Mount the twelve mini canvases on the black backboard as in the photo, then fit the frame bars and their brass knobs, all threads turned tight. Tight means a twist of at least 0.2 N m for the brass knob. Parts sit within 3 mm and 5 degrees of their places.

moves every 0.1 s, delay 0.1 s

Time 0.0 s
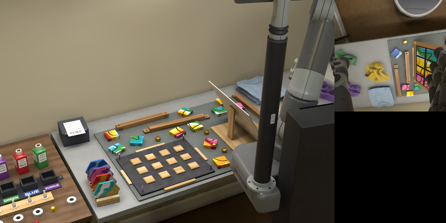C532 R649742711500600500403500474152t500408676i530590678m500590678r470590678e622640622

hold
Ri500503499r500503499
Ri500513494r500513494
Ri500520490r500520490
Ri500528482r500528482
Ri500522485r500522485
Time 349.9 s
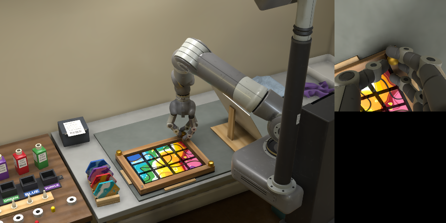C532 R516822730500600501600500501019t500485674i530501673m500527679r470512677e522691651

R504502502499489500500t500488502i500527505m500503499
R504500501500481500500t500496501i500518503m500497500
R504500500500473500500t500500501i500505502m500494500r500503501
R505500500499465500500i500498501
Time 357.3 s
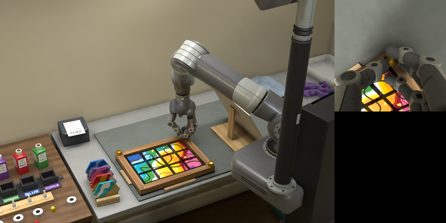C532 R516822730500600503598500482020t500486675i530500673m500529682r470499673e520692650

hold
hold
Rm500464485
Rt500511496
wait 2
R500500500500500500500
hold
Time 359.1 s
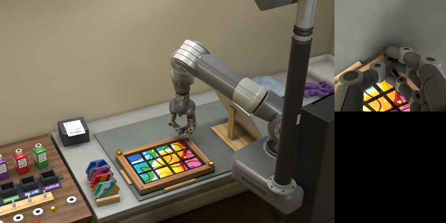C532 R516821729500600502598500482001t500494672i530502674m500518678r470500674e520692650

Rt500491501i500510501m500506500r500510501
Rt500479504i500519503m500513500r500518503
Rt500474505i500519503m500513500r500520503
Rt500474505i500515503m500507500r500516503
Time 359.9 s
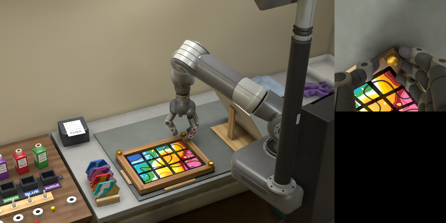C532 R516822731500600502598500482039t500468676i530524678m500530678r470524678e520693650

R500500500499501500500
R500500499499502500500
hold
R500498500
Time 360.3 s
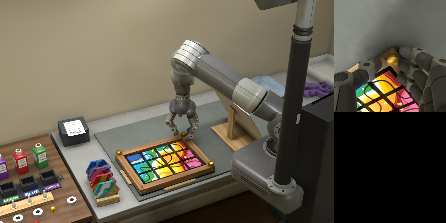C532 R516822730500600501598500480031t500471676i530525678m500526678r470525678e520693651

R501493500
R502486498
R503478494
R508476485500496500500
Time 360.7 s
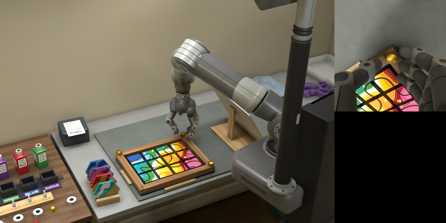C532 R516818730500600502598500480031t500472676i530525678m500526678r470525678e521690649

R516482471500488500500
R523489458499479500500
R527494450499468500500
R529497446499461500500
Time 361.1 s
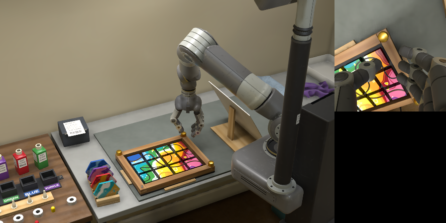C532 R523810718499600502600501498031t500472676i530525678m500526678r470525678e527676642

R530499445498459500500
R530500446498461499500
R528500449499464499500
R524502454499470499500
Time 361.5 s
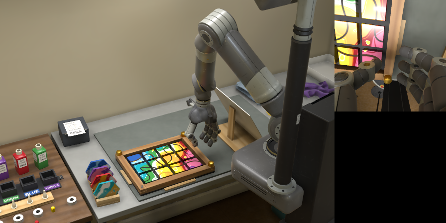C532 R536810693499600500583501556031t500472676i530525678m500526678r470525678e542659637

R520505462499481499500
R514510473499491499500
R507514486499497500500
R503514495499499500500
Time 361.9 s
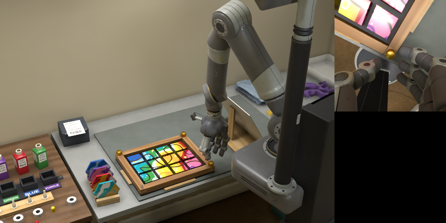C532 R545812676499600500561501580031t500472676i530525678m500526678r470525678e551653636

hold
R500501500
hold
hold
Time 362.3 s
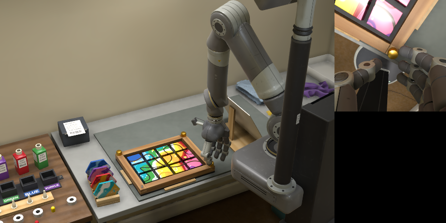C532 R545815675500600499560501580031t500472676i530525678m500526678r470525678e550654639

R501505502
R501509502500499500500
R501512502
R501512501501499500500
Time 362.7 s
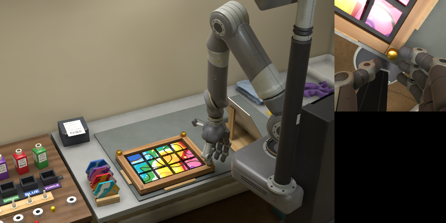C532 R546817675500600499559501581031t500472676i530525678m500526678r470525678e549656642

R501509500
R501506500
hold
hold
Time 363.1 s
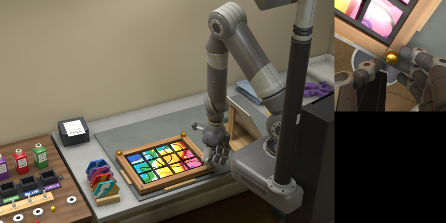C532 R546822676500600500559500581031t500472676i530525678m500526678r470525678e549658647

hold
R501500499t500504500i500497500m500496500r500496500
R501501499500500499500t500505500i500496500
Rt500505500m500495500r500495500
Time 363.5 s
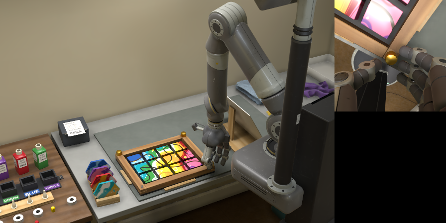C532 R546822676500600500559500581030t500472676i530525678m500525678r470525678e549658647

Rt500505500i500496500m500495500r500495500
R500500499500501500500t500505500i500496500m500495500r500496500
Rt500505500i500496500m500495500r500495500
Rt500505500i500496500m500499500r500495500
